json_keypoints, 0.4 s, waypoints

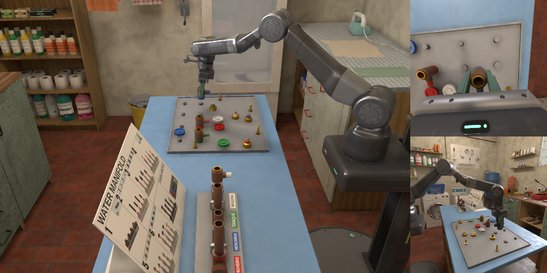R 657 -441 100, 17 0 -99, 0 -100 0, 34. Base. Camera 602 1077 791, 2 -85 -52, -100 -1 -3
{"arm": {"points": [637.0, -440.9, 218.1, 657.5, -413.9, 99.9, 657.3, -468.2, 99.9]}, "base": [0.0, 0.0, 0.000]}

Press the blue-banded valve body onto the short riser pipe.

{"arm": {"points": [627.4, -296.9, 239.6, 647.6, -286.6, 121.3, 647.5, -306.6, 121.3]}, "base": [0.0, 0.0, -0.001]}
